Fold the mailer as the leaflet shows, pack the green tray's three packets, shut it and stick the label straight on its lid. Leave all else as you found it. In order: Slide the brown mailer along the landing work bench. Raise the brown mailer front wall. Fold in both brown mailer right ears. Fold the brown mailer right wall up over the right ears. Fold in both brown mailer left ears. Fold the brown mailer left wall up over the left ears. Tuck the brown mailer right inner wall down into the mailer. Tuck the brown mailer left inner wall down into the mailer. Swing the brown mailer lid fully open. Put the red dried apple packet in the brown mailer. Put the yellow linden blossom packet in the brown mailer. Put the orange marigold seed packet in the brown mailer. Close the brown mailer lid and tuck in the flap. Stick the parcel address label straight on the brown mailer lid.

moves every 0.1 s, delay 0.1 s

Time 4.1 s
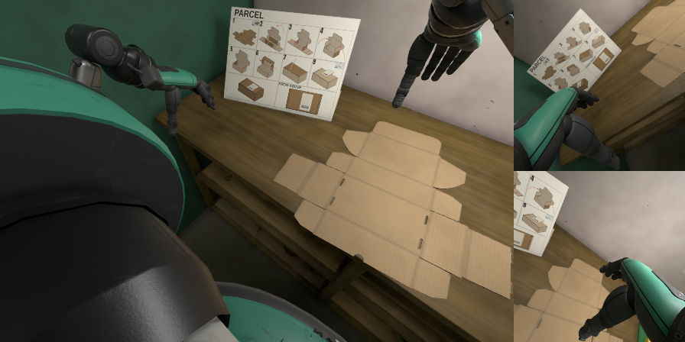C553 R566562347500600499564500577096t515488623i521606624m504606625r487607622l472604602e579548256 L455582353500600499436500423096t515512623i521394624m504394625r487393622l472396602e411584277 E540550

E386502
E380502
E394502
E427501
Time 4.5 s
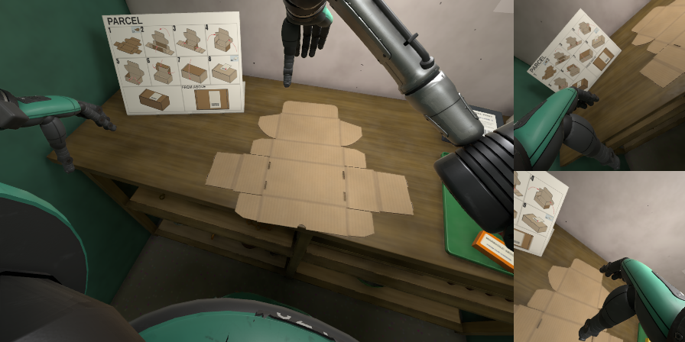C554 R518561363500600499531500595096t515488623i521606624m504606625r487607622l472604602e563548283 L413581328500600499469500405096t515512623i521394624m504394625r487393622l472396602e400584241 E518550

hold
hold
hold
hold
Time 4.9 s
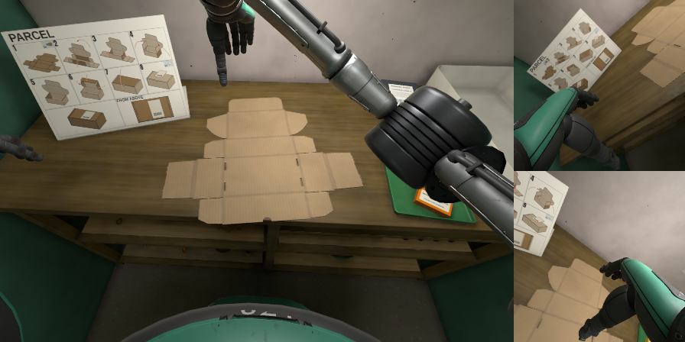C555 R484561364500600500507500600096t515488623i521606624m504606625r487607622l472604602e548548298 L391581304500600500494500400096t515512623i521394624m504394625r487393622l472396602e400584216 E504550

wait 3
Lm500503500
Li498500500m500520498r500513502l500503502
Li496500500m500547483r501546492l502524507
Li495500500m502556459r502561468l506556494
Lm502539454r502549450l507561465
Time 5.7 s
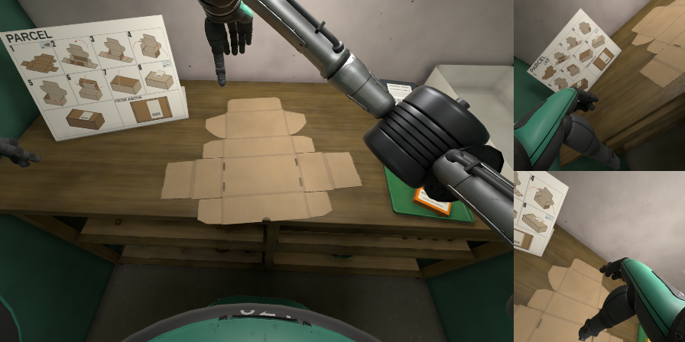C555 R484561364500600500506500600096t515488623i521606624m504606625r487607622l472604602e548548298 L391581303500600500494500400091t515512623i519394624m504418622r488412623l472403606e401584215 E503550

Li498500500m502515467r501520456l504538454
Lr501504476l501510464
Ll500500488
Lr501501497l501500497
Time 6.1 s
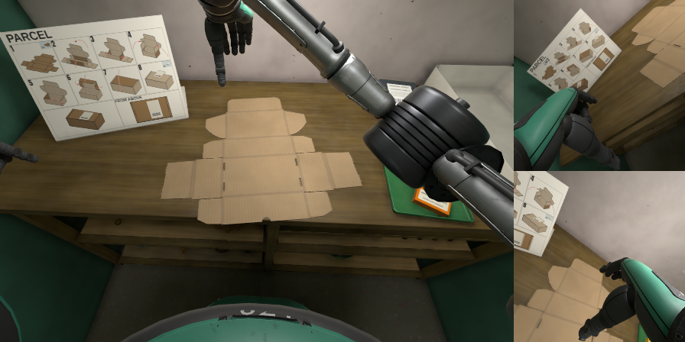C555 R484561364500600500506500600096t515488623i521606624m504606625r487607622l472604602e548548298 L391581303500600500494500400072t515512623i516395624m506456575r489459570l478462565e401584215 E503550

Rm500497500 Lr500500498l501500498
Ri498500500m500480498r500487501l500497502 Ll501500498
Ri496500500m500453483r500460494l502476507 Ll500499499
Ri495500500m502444459r502439468l506444494 Ll500499499
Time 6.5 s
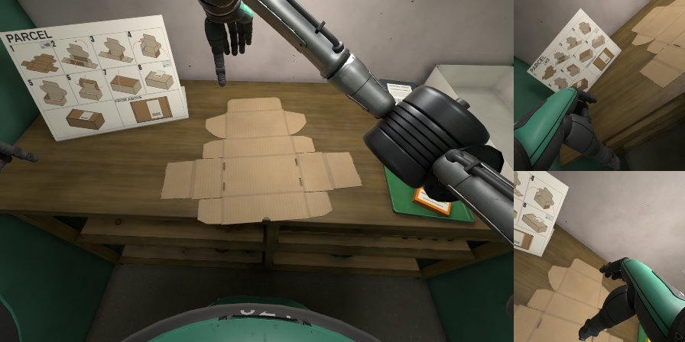C555 R484561364500600500506500600096t515488623i521606624m504604625r487606622l472604602e548548298 L391581303500600500494500400072t515512623i516395624m506456575r490460567l479462561e401584215 E503550

Rm503461454r503449451l507439465
Ri498500500m502485467r502476453l504462454
Rr501496474l501491464
Rl500500488
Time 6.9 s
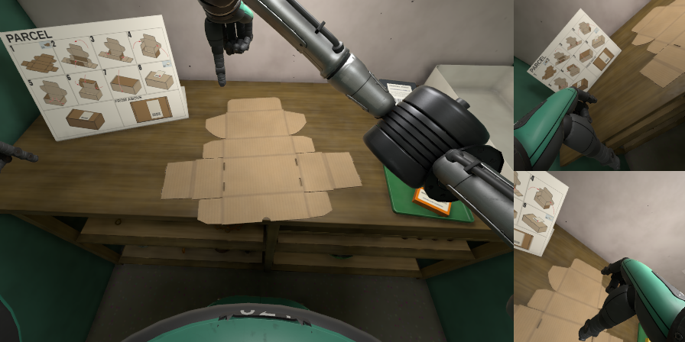C555 R484561364500600500506500600071t515488623i516604624m506544578r490540576l479538575e548548298 L391581303500600500494500400072t515512623i516395624m506456575r490460566l479461560e401584215 E503550

Rr500500498l501500498
R506506498500498500500r500500499l501500498e512502500 L509503507
R515515495500495501500l500501497e527507499 L521508516500501500500
R528526493499491502500e541519494 L536513528500502499500
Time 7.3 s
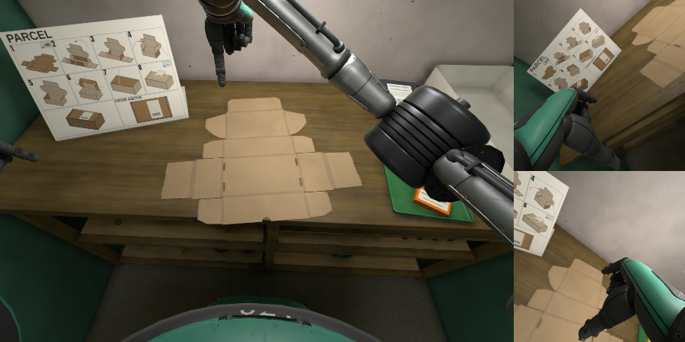C555 R484561364500600500506500600072t515488623i516606624m506544575r490540567l479538563e549548298 L391581303500600500494500400072t515512623i515395624m506456575r490460566l479461560e400584216 E503550

R537534491499488503500e548528487 L547517537500503499500
R541539489499487503500e549534479 L555520541500503499500
R541540488499487503500l501500500e547534473 L557521540500503498500
R540540488499487503500 L560521535501503498500
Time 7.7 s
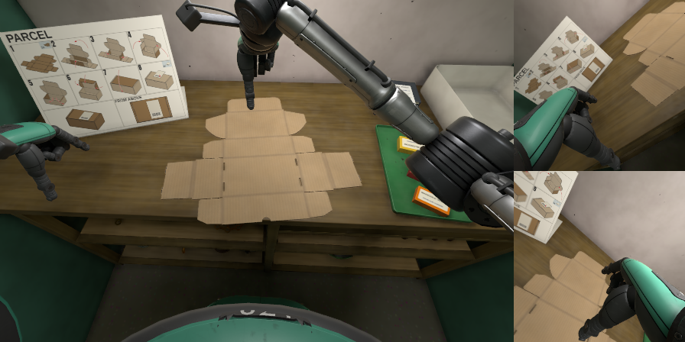C555 R495573360498600499492501600072t515488623i515606624m506544575r490540566l478539560e568558293 L407587316501600499491499400072t515512623i515394624m506456575r490460566l479461560e398584224 E503550

R541540488499486503500 L562522529501504498500
R541539488499486503500 L566523520501504498500e514511528
R541540488499487503500 L568524512500504498500e522515523
R541539488499487503500 L569523504501503498500
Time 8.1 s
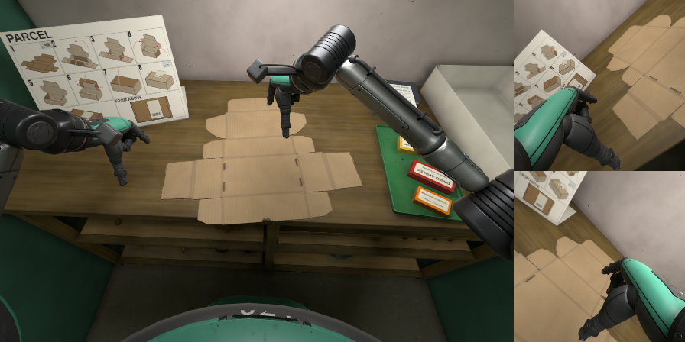C555 R514591355494600497471501596072t515488623i515606624m506544575r490540566l479539560e586568280 L435598329504600498486499401072t515512623i515394624m506456575r490460566l479461560e399586237 E503550

R541539488499487503500 L569523498501503498500
R541540488499486503500 L569523493501504498500
R540540488499487502500 L569523491500504498500
R535535490499488502500 L568523491500504498500
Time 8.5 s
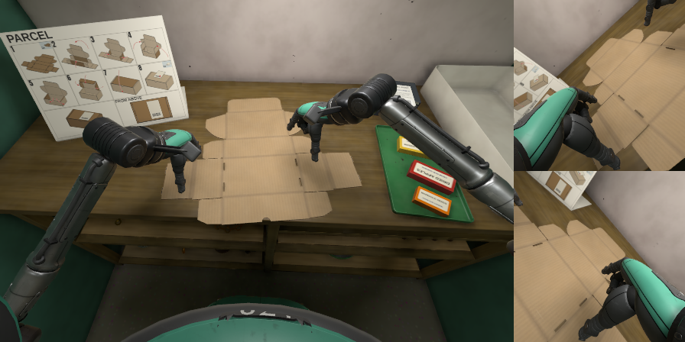C555 R528606350491599494455501590072t515488623i515606624m506544575r490540566l479539560e600570266 L459606330505600499482500402072t515512623i515394624m506456575r490460566l479461560e410592243 E503550

R528528492499491502500 L568523491500503498500
R518516496500494501500 L559520491500503498500
L547515493
R501501499 L528509495500502499500
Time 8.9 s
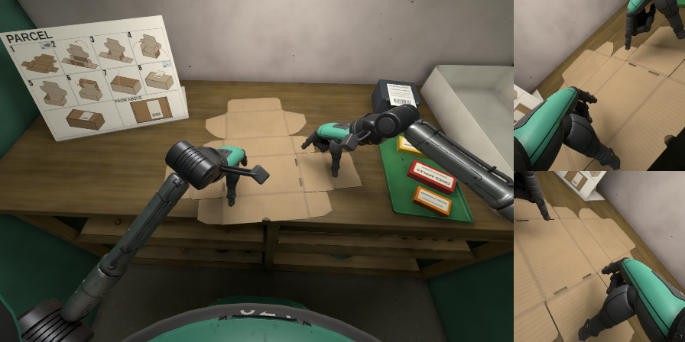C555 R542619346489599492442500581072t515488623i515606624m506544575r490540566l479539560e605570259 L490616326508600498476500403072t515512623i515394624m506456575r490460566l479461560e425598246 E503550

L511504498
R499500500
hold
hold
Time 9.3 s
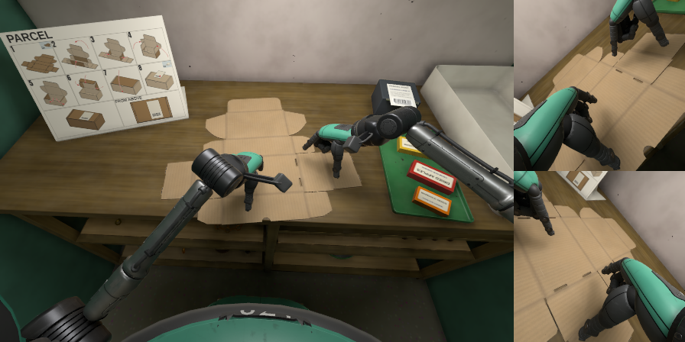C555 R543619346489599492441500581072t515488623i515606624m506544575r490540566l479539560e606570259 L497619325508600498475500403072t515512623i515394624m506456575r490460566l479461560e429599246 E503550

hold
R500508499 L500507500
R501515499 L500515499
R501521498 L500520499
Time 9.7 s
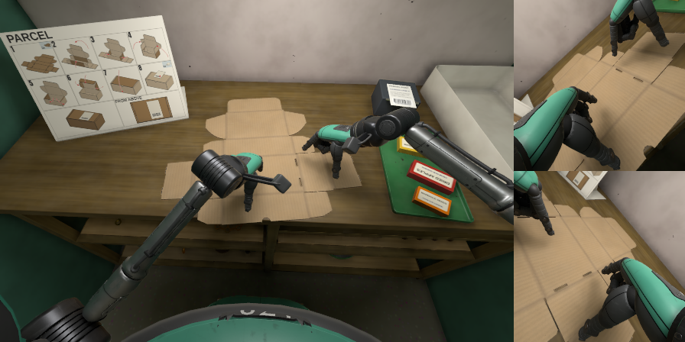C555 R543621346489599492441500581072t515488623i515606624m506544575r490540566l479539560e605570259 L497621325508600498475500403072t515512623i515394624m506456575r490460566l479461560e429599246 E503550

R501520499 L500521499
R500518499 L500517500
R500513500 L500512500
L500506500
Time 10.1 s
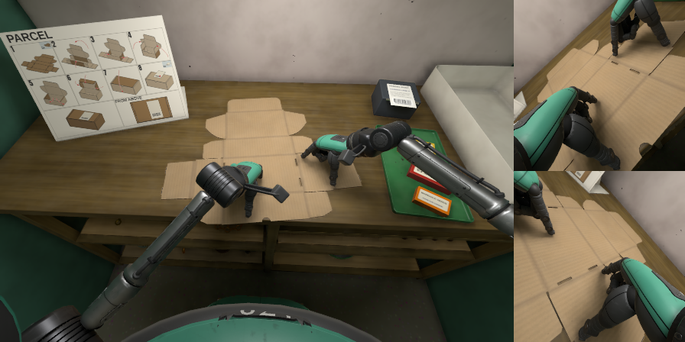C555 R543628345489599492441500581072t515488623i515606624m506544575r490540566l479539560e604572258 L497628324508600498475500403072t515512623i515394624m506456575r490460566l479461560e428599243 E503550

hold
hold
hold
R499503494500501500500i499500500 L498501495500501500500
R497503487500502500500t499502501 L496501490500502500500
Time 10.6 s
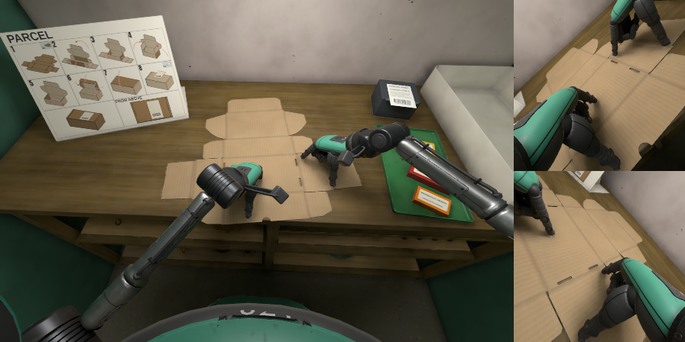C555 R543629345489599492441500581073t515487623i516606624m506544575r490540566l479539560e604573258 L497629324509600498475500403072t515512623i515394624m506456575r490460566l479461560e428599243 E503550

R495503479500504501500 L493502484500503500500
R494503473500504501500 L492502481501504500500
R494503470500504500500t502501500 L491502479500505500500
R494503470500505500500 L490502479500505500500
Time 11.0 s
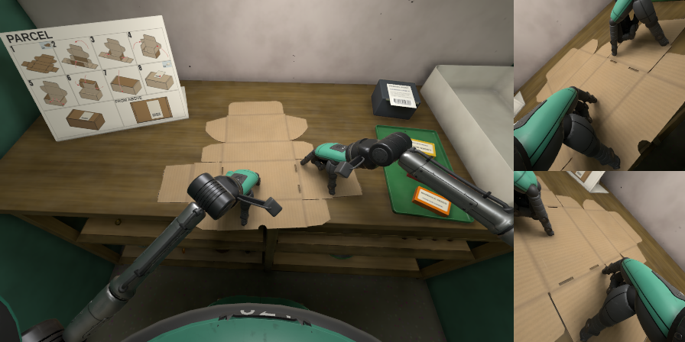C555 R541629339488599493445500583072t513488623i514606623m506544575r490540566l479539560e607573253 L495629319509600498471500404072t515512623i515394624m506456575r490460566l479461560e424598239 E503550

R494503471500505501500t503501501 L490502480500505500500
R494503472500505501500i501499501 L490502480500505500500
R495503475499504500500t503501501e508496486 L492502483500504500500
R496504480499503500500t503501500 L494501487500503500500t499502499
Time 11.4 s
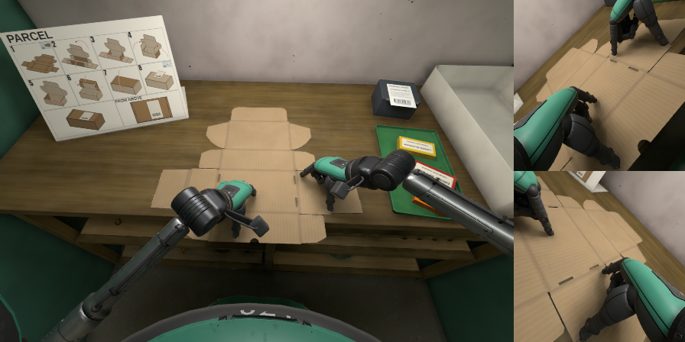C555 R538629326488599494451500587072t514488623i515606624m506544575r490540566l479539560e610572245 L491629310509600497464500407072t515511623i515394624m506456575r490460566l479461560e416596233 E503550

R497504489t503501500 L497501492
R499503495
hold
Rt504501501i501498501 Li499502501
Li500502501
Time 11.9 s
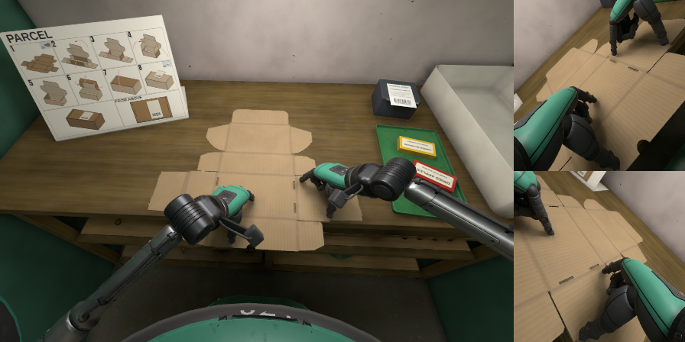C555 R538629323488599493452501588072t514488622i515607623m506544575r490540566l479539560e612571243 L490629307509600497462501407073t514513623i515393623m506456575r490460566l479461560e413594231 E503550

Ri501497501 Lt501500500i500502501
hold
hold
Ri500498501
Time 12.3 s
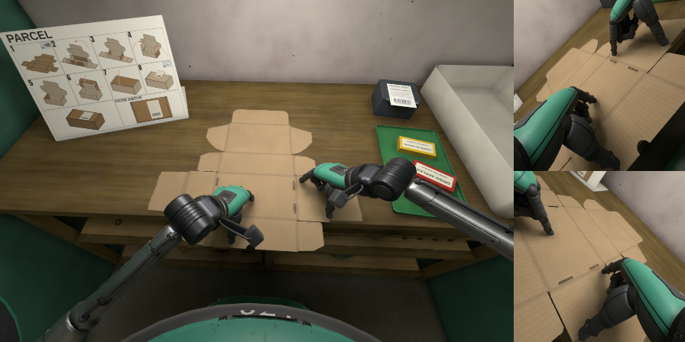C555 R538629323488599493452500588072t516488623i516606624m506544575r490540566l479539560e612571243 L490629307509600497462501407073t515513622i515394624m506456575r490460566l479461560e413594231 E503550

Lt501499500
hold
Lt500498500
Ri499497500 Lt500498500
Lt500496501
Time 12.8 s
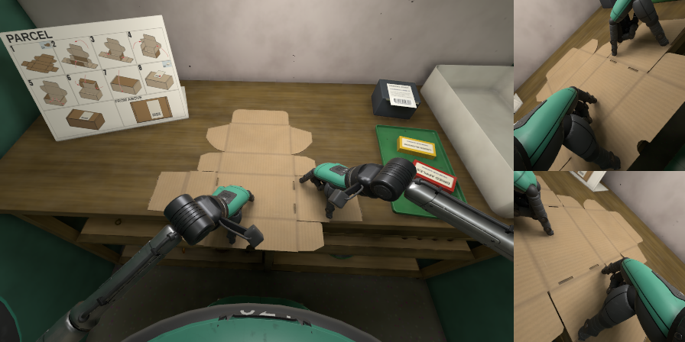C555 R538629323488599493452500588072t516488623i516606624m506544575r490540566l479539560e612571243 L490629307509600497462501407072t516512622i515394624m506456575r490460566l479461560e413594231 E503550

Lt501496502
Rt502501501 Li501502501
Ri500498501 Lt500497501
Ri501496501 Lt500498500
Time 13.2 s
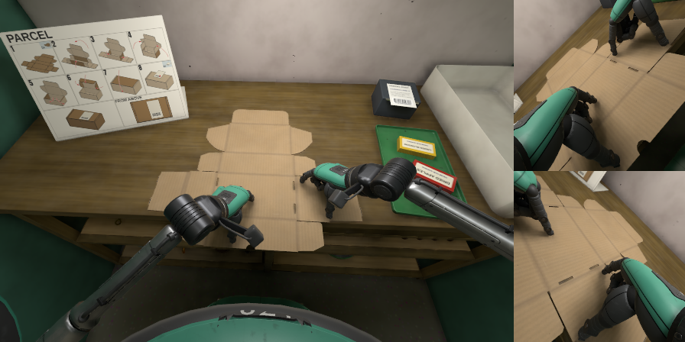C555 R538629323488599493452500588072t516488623i515605623m506544575r490540566l479539560e612571243 L490629307509600497462501407069t516510624i515394624m506456575r490460566l479461560e413594231 E503550

Ri501494502 L500501500
Ri501493502
Ri500492502
Rt502502501i500491503
Ri500490503
